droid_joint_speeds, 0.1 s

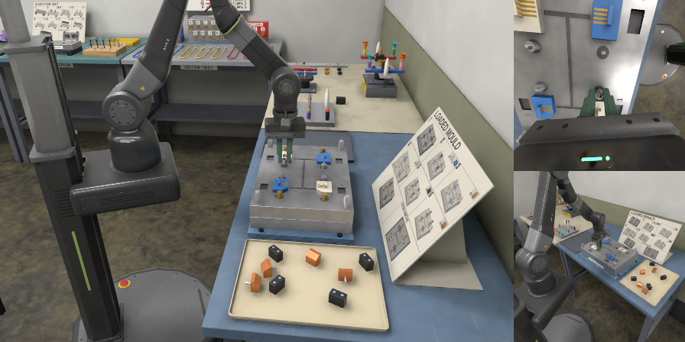R joints 14 39 97 0 44 90, 476 -170 112, 0 0 -100, -97 24 0, 14. Torso joints 505. Base. Camera 104 -1207 687, 23 84 -49, 96 -28 -2

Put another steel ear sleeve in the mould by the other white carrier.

[0.01, 0.06, 0.02, 0.00, -0.09, -0.01, 1.00, 0.000, 0.000, 0.000, 0.00]
